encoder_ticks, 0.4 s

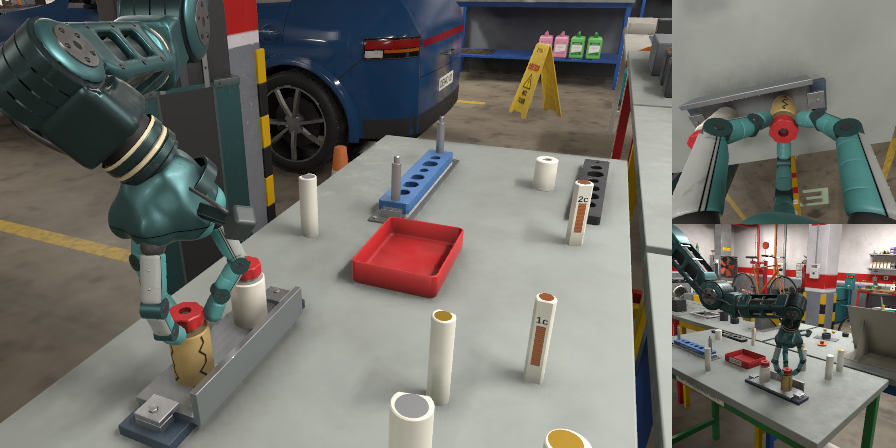R joints 45 38 57 38 -111 71, 458 -286 945, 0 0 -100, -30 -95 0, 33, tips 0 -25 152, 22 13 152, -21 12 151. Torso joints 803. Base. Camera 894 -466 1246, -69 59 -42, 66 75 -2
2558,2480,2692,2478,790,2859,33,0,-25,152,22,13,152,-21,12,151,803,0,0,2048

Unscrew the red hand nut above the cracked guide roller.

2560,2349,2928,2469,1039,3341,46,0,-31,152,27,15,152,-27,15,151,803,0,0,2048
